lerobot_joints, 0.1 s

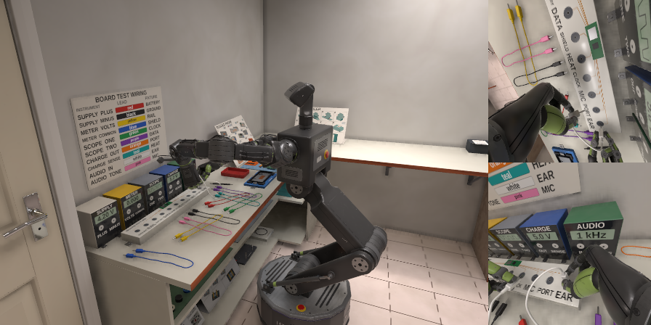R joints 74 -4 -85 81 40 -46 106, 475 279 68, -14 73 -67, 99 14 -5, 2, tips 15 34 124, 16 56 125, 6 45 63, -10 43 56, -22 42 51. L joints -30 109 22 97 125 -80 134, 410 376 103, 27 -74 -61, 50 -43 75, 2, tips 16 -35 124, 16 -57 125, 7 -45 64, -10 -43 57, -22 -42 52. Torso joints 289. Base. Camera -583 1337 665, 56 -77 -32, -81 -58 -2
{"right_j1.pos": 74.3, "right_j2.pos": -3.6, "right_j3.pos": -85.0, "right_j4.pos": 80.6, "right_j5.pos": 39.9, "right_j6.pos": -46.2, "right_j7.pos": 106.3, "right_grip.pos": 2, "right_thumb_x.pos": 14.7, "right_thumb_y.pos": 33.7, "right_thumb_z.pos": 123.9, "right_index_x.pos": 16.2, "right_index_y.pos": 56.1, "right_index_z.pos": 125.3, "right_middle_x.pos": 6.5, "right_middle_y.pos": 45.5, "right_middle_z.pos": 62.7, "right_ring_x.pos": -10.1, "right_ring_y.pos": 42.9, "right_ring_z.pos": 56.2, "right_little_x.pos": -22.1, "right_little_y.pos": 41.6, "right_little_z.pos": 50.8, "left_j1.pos": -29.5, "left_j2.pos": 108.8, "left_j3.pos": 22.5, "left_j4.pos": 97.3, "left_j5.pos": 125.4, "left_j6.pos": -80.4, "left_j7.pos": 134.5, "left_grip.pos": 2, "left_thumb_x.pos": 15.9, "left_thumb_y.pos": -34.5, "left_thumb_z.pos": 124.3, "left_index_x.pos": 16.2, "left_index_y.pos": -57.0, "left_index_z.pos": 125.3, "left_middle_x.pos": 6.6, "left_middle_y.pos": -45.1, "left_middle_z.pos": 63.6, "left_ring_x.pos": -9.9, "left_ring_y.pos": -42.6, "left_ring_z.pos": 57.2, "left_little_x.pos": -21.9, "left_little_y.pos": -41.8, "left_little_z.pos": 51.8, "t1.pos": 289.1, "forward.pos": 0.0, "left.pos": 0.0, "turn_left.pos": 0.0}

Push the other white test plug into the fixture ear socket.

{"right_j1.pos": 74.3, "right_j2.pos": -3.8, "right_j3.pos": -85.0, "right_j4.pos": 80.4, "right_j5.pos": 39.9, "right_j6.pos": -46.2, "right_j7.pos": 106.3, "right_grip.pos": 0, "right_thumb_x.pos": 16.4, "right_thumb_y.pos": 42.3, "right_thumb_z.pos": 121.6, "right_index_x.pos": 17.4, "right_index_y.pos": 47.9, "right_index_z.pos": 122.4, "right_middle_x.pos": 6.5, "right_middle_y.pos": 45.5, "right_middle_z.pos": 62.5, "right_ring_x.pos": -10.7, "right_ring_y.pos": 42.6, "right_ring_z.pos": 56.5, "right_little_x.pos": -21.8, "right_little_y.pos": 41.7, "right_little_z.pos": 50.7, "left_j1.pos": -29.5, "left_j2.pos": 108.8, "left_j3.pos": 22.5, "left_j4.pos": 97.3, "left_j5.pos": 125.4, "left_j6.pos": -80.4, "left_j7.pos": 134.4, "left_grip.pos": 0, "left_thumb_x.pos": 16.9, "left_thumb_y.pos": -41.8, "left_thumb_z.pos": 122.2, "left_index_x.pos": 17.3, "left_index_y.pos": -49.3, "left_index_z.pos": 122.6, "left_middle_x.pos": 6.5, "left_middle_y.pos": -45.1, "left_middle_z.pos": 63.7, "left_ring_x.pos": -10.3, "left_ring_y.pos": -42.9, "left_ring_z.pos": 56.7, "left_little_x.pos": -21.6, "left_little_y.pos": -41.8, "left_little_z.pos": 51.5, "t1.pos": 289.1, "forward.pos": 0.1, "left.pos": -0.1, "turn_left.pos": 0.0}
